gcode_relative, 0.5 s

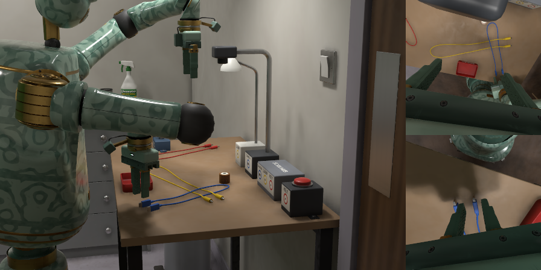R 293 1 47, -1 0 -100, -50 87 1, 29. L 467 193 345, 0 0 -100, 0 -100 0, 110. Base. Camera 191 -1355 503, 19 96 -22, 98 -20 -1

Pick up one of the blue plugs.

T1 G91 G1 X0.3 Y0.9 Z-28.5 A0.4 B0.0 C-0.9 S29.4
